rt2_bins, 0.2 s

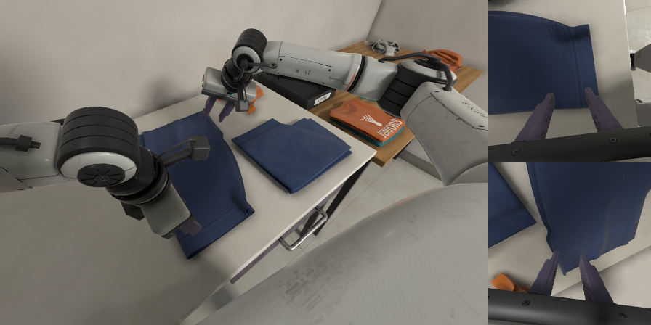R 636 -200 921, 51 19 -84, 29 88 38, 38. L 364 -21 896, 15 -15 -98, -98 -15 -13, 58. Base. Head -29 49. Camera 139 -38 1282, 58 -32 -75, -48 -88 0

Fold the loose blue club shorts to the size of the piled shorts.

0 101 134 130 137 145 109 171 123 131 127 127 128 128 146 128 128 128 128 128
